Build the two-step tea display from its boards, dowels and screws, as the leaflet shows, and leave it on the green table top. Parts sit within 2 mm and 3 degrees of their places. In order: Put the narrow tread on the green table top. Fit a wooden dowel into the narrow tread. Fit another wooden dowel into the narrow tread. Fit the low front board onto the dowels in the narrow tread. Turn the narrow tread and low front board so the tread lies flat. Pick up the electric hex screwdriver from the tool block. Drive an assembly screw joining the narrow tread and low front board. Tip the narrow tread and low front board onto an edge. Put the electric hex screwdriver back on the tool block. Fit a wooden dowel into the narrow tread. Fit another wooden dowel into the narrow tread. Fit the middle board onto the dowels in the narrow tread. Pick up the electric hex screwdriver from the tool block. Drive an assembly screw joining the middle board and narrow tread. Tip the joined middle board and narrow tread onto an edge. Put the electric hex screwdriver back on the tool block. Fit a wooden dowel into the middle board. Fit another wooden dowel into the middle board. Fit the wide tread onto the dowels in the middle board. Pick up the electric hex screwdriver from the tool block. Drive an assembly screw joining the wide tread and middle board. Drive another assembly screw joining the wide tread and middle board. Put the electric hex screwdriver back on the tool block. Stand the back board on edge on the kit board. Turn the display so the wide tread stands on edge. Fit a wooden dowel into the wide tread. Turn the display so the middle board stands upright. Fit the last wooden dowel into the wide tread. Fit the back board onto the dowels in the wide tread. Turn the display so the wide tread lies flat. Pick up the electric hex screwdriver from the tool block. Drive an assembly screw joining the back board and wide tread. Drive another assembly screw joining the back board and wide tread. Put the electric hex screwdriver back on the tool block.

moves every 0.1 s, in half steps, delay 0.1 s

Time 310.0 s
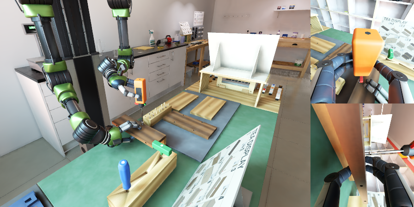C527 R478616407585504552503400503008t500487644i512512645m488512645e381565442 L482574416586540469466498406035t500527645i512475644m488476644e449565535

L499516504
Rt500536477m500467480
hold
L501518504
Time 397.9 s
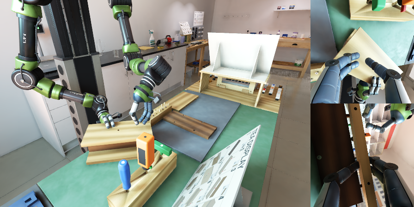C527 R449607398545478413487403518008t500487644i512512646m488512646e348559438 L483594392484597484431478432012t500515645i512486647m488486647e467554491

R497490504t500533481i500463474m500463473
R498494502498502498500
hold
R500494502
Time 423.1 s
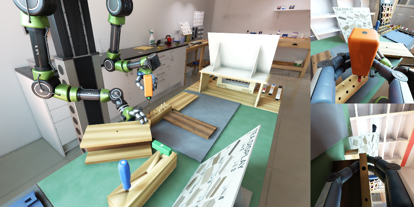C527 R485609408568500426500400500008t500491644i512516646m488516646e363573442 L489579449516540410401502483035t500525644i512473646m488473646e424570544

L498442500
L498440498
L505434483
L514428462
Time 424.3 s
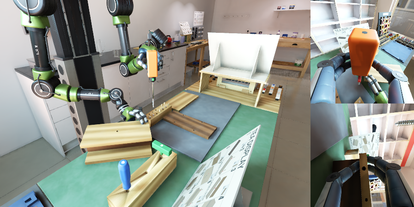C527 R485609408568500426500400500008t500491644i512516646m488516646e363573442 L496543421515540409401502484035t500525644i512473646m488473646e456574523

L447466399
L432482405t500462481m500538482
Rt500535474i500466481m500465480 L415504420
L403524436500502500500
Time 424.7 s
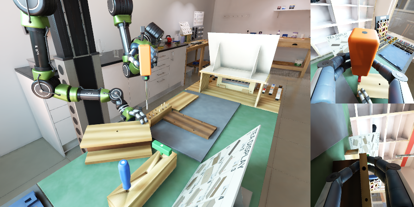C527 R485609408568500426500400500008t500491644i512516646m488516646e363573442 L488537403515539409401502485035t500525644i512473646m488473646e462572510

L397544460
L396558478
L398570494
L404572504
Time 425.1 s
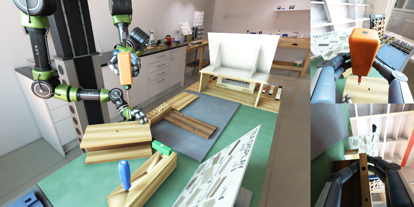C527 R485609408568500426500400500008t500491644i512516646m488516646e363573442 L470543393514540409401501485035t500525644i512473646m488473646e456572511

L434550506
L467524505
hold
hold
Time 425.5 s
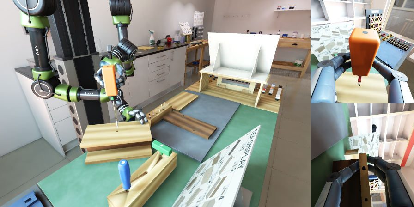C527 R485609408568500426500400500008t500491644i512516646m488516646e363573442 L457553393514539409401502485035t500525644i512473646m488473646e451574519

L500498502500502500500
hold
hold
hold
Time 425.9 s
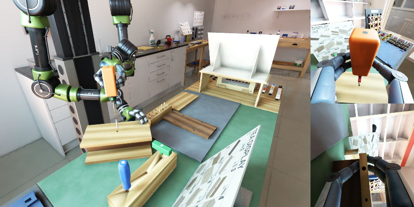C527 R485609408568500426500400500008t500491644i512516646m488516646e363573442 L457553393513539409401502486035t500525644i512473646m488473646e451574519

L498508502498500500500
L498518502
L497522504
L497518504498500500500
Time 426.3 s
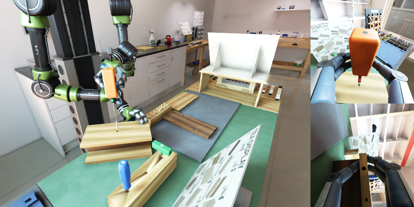C527 R485609408568500426500400500008t500491644i512516646m488516646e363573442 L457555393513539409401501486035t500525644i512473646m488473646e451574520

L498516502
L498514502
L498508502
hold
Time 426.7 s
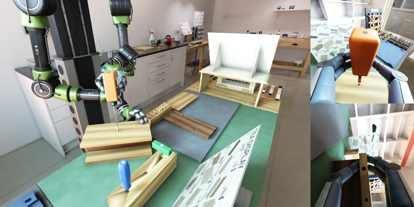C527 R485609408568500426500400500008t500491644i512516646m488516646e363573442 L457559393513538409401501486035t500525644i512473646m488473646e450574522

hold
hold
L498508502
L498518502
L498520502
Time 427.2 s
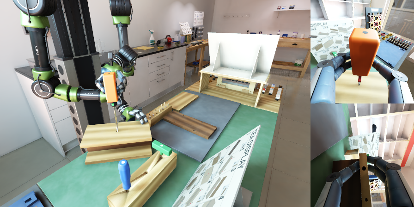C527 R485609408568500426500400500008t500491644i512516646m488516646e363573442 L457560393513538409401501486035t500525644i512473646m488473646e450574523

L498512502
L498508502
L498510502502500500500
L500512502504500501500
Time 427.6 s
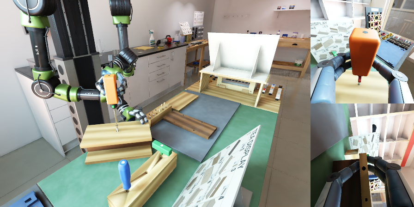C527 R485609408568500426500400500008t500491644i512516646m488516646e363573442 L457561393513538408401501486035t500525644i512473646m488473646e450574524

L500514502
hold
L498516502
hold
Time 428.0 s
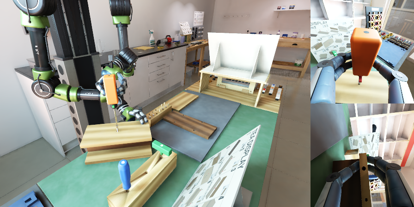C527 R485609408568500426500400500008t500491644i512516646m488516646e363573442 L457561393514538409401501486035t500526645i512474645m488474645e450574524

Lt500460479i500536483m500535484
hold
Rt500535475i500465480m500465479 L500514500
L500514500
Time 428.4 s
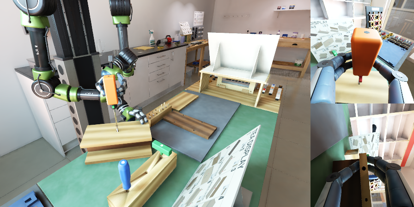C527 R485609408568500426500400500008t500491644i512516646m488516646e363573442 L457562393514538409401501485035t500526645i512475645m488475645e450575524

L500514500
hold
L498514502
hold
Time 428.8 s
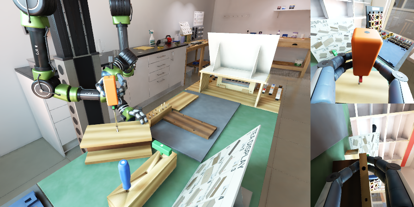C527 R485609408568500426500400500008t500491644i512516646m488516646e363573442 L457563393514538409401501485035t500527645i512475645m488475644e450575524

hold
L500512500
L500512500t500458479i500534485m500534486
hold
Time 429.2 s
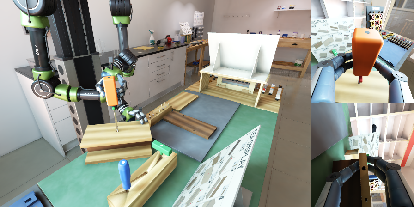C527 R485609408568500426500400500008t500491644i512516646m488516646e363573442 L457563393514538409401501485035t500527645i512475645m488475644e450575525

L498512502
L498512502
hold
L500512502t500457477m500532486
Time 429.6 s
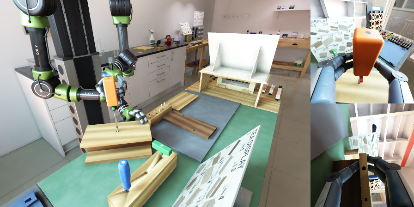C527 R485609408568500426500400500008t500491644i512516646m488516646e363573442 L457564393514538409401501485035t500528645i512476645m488476644e450575525

hold
L500512500
hold
L500512500
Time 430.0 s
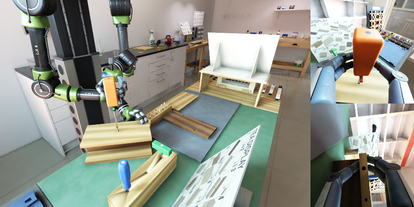C527 R485609408568500426500400500008t500491644i512516646m488516646e363573442 L457564393514538409401501485035t500528645i512476644m488476644e450575525

hold
L498512502
L498512502
hold
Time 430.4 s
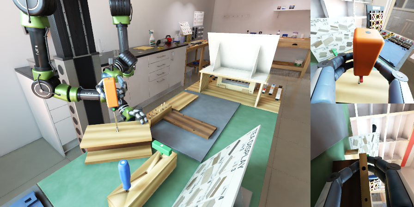C527 R485609408568500426500400500008t500491644i512516646m488516646e363573442 L457564393515538409401500484035t500528645i512476644m488476644e450575525

L500512500
L500512500
hold
L500512502
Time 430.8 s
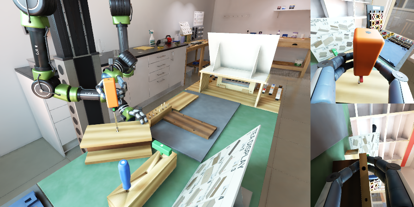C527 R485609408568500426500400500008t500491644i512516646m488516646e363573442 L457565393515538409401501484035t500528645i512476644m488476644e450575525

L500512502
hold
L498512500
L498512500t500457476i500532486m500531487
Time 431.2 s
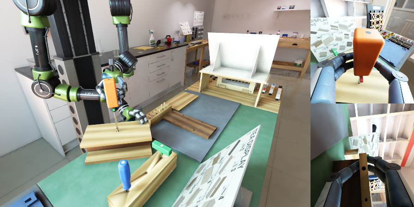C527 R485609408568500426500400500008t500491644i512516646m488516646e363573442 L457565393515538409401500484035t500528645i512476644m488476644e450575525

hold
hold
L500510502
hold
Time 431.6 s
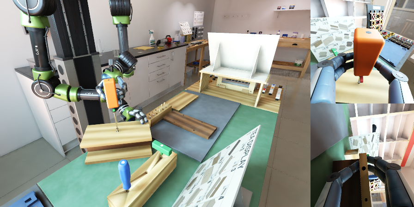C527 R485609408568500426500400500008t500491644i512516646m488516646e363573442 L457565393515538409401501484035t500528645i512476644m488476644e450575525

hold
hold
hold
hold
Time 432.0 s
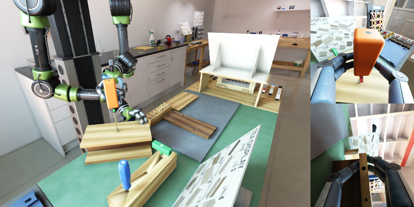C527 R485609408568500426500400500008t500491644i512516646m488516646e363573442 L457566393515538409401500484035t500528645i512476644m488476644e450575526

Rt500535476
hold
Lt500456475i500532487m500530488
hold
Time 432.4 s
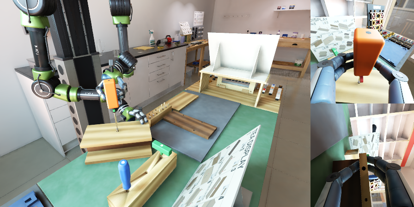C527 R485609408568500426500400500008t500491644i512516646m488516646e363573442 L457566393515539409401500484035t500528645i512476644m488476644e450575526

hold
hold
hold
hold
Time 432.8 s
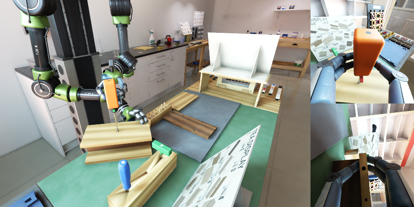C527 R485609408568500426500400500008t500491644i512516646m488516646e363573442 L457566393515539409401500484035t500528645i512476644m488476644e450575526

hold
hold
hold
hold
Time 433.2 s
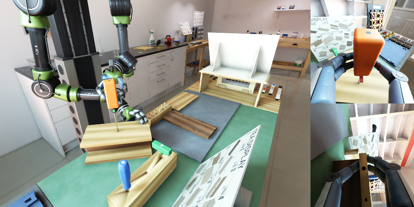C527 R485609408568500426500400500008t500491644i512516646m488516646e363573442 L457566393515539409401500484035t500528645i512476644m488476644e450575526

hold
L502508502502506500500
hold
L502510502502504502500
L500510502502504500500i500532488m500530489
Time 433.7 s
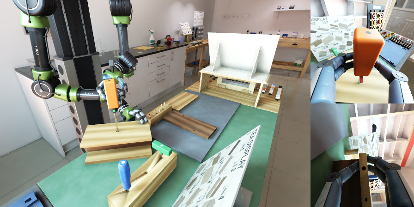C527 R485609408568500426500400500008t500491644i512516646m488515646e363573442 L458566393514539409401500484035t500528645i512476644m488476644e450575526

L500512502
hold
hold
L498514502
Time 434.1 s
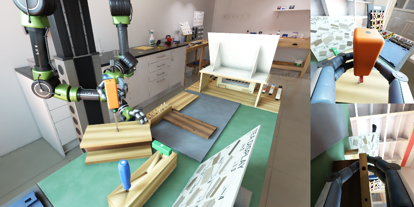C527 R485609408568500426500400500008t500491644i512516646m488515646e363573442 L458566393515538409401499483035t500528645i512476644m488476644e450575526

hold
hold
hold
L498514500
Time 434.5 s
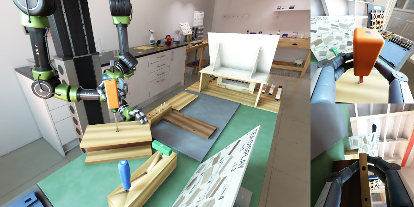C527 R485609408568500426500400500008t500491644i512516646m488515646e363573442 L458566393515538409401499483035t500528645i512476644m488476644e450575526

L498516500
Lt500456474
L500516502
hold
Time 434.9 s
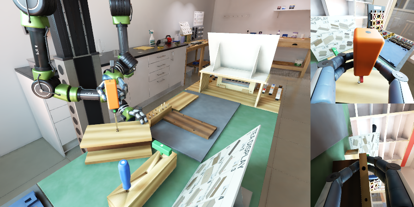C527 R485609408568500426500400500008t500491644i512516646m488515646e363573442 L458566393515538409401499483035t500528645i512476644m488476644e450575526

L500516502
L498516502
L498516502
L498516502
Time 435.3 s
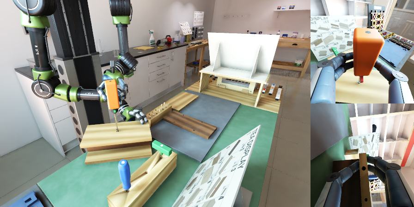C527 R485609408568500426500400500008t500491644i512516646m488515646e363573442 L458567393515538409401499483035t500528645i512476644m488476644e449575526

L498516502
L498516502
L498518502
Lt500455473i500531489m500529490
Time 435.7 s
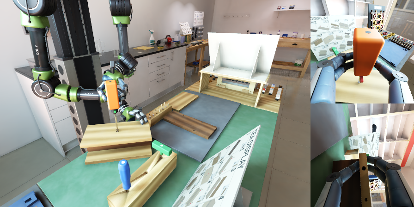C527 R485609408568500426500400500008t500491644i512516646m488515646e363573442 L458567393515538409401499483035t500528645i512476644m488476644e449575527

hold
L498518500
hold
hold
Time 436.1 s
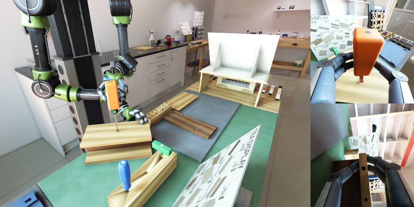C527 R485609408568500426500400500008t500490644i512516646m488515646e363573442 L458568393516538409402499483035t500528645i512475644m488476644e449575527

L498518502
hold
hold
hold
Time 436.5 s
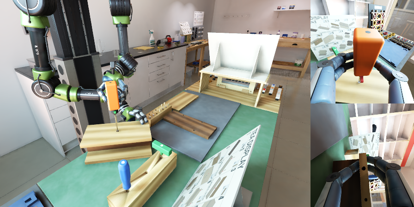C527 R485609408568500426500400500008t500490644i512515646m488515646e363573442 L458568393516538409402499482035t500528645i512475644m488476644e449575527

hold
hold
hold
hold
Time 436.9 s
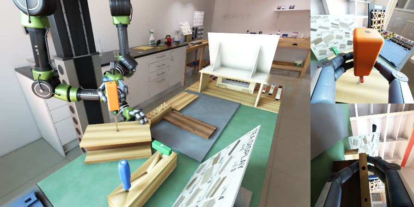C527 R485609408568500426500400500008t500490644i512515646m488515646e363573442 L458568393516538409402499482035t500528645i512475644m488476644e449575527

hold
hold
hold
hold
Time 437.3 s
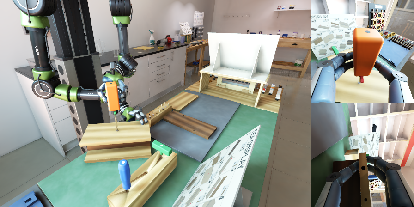C527 R485609408568500426500400500008t500490644i512515646m488515646e364573442 L458569393516539409402499482035t500528645i512475644m488476644e449575527

hold
hold
hold
Lt500457473i500534487m500532489
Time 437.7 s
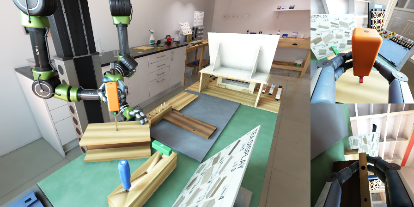C527 R485609408567500426500400500008t500490644i512515646m488515646e364573442 L458569393515539409401499483035t500526645i512474645m488475645e449575527

hold
hold
L497508506500506498500
L495510507498506498500
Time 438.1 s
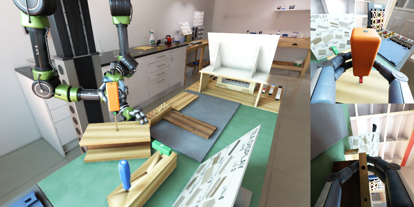C527 R485609407567500426500400500008t500490644i512515646m488515646e364573442 L458569393515539409401499483035t500526644i512473646m488474645e449575527

L495510509497508495500
L495510509497508495500
hold
L497510504i500536485m500534486
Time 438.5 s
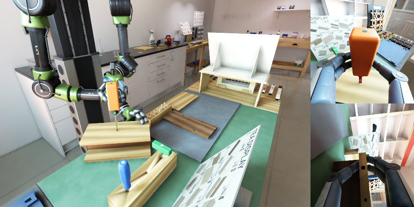C527 R485609408567500426500400500008t500490644i512515646m488515646e364573442 L458569394515536408401500484035t500525644i512473646m488473646e449575529

hold
L496512501t500459475i500537484m500535486
L496512501
Li500535486m500532488
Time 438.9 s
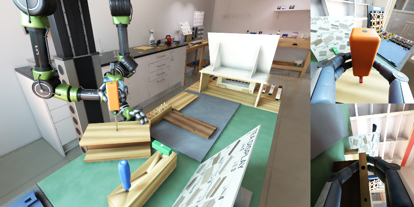C527 R485609408567500426500400500008t500490644i512515646m488515646e364573442 L458569394516536408401500483035t500526644i512473646m488474645e449575529

L498514502
Li500533487m500531489
hold
L498516502
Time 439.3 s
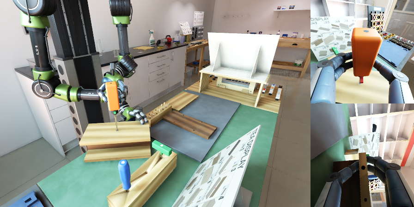C527 R485609408567500426500400500008t500490644i512515646m488515646e364573442 L458569394516535408402500483035t500527644i512474645m488475645e449575529

hold
hold
hold
hold
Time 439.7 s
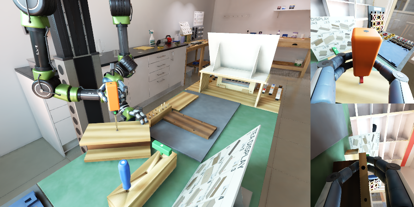C527 R485609408567500426500400500008t500490644i512515646m488515646e364573442 L458569394516535408402500482035t500527644i512474645m488475645e449575529

hold
hold
L495514503t500455472i500532489m500528491
hold
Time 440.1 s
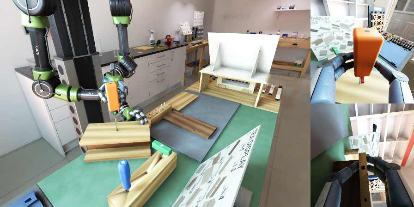C527 R485610408567500426500400500008t500490644i512515646m488515645e364573442 L458569394517535408402500482035t500528645i512475644m488477644e449575530

hold
hold
hold
Rt500535476i500465479 L498512502502502498500
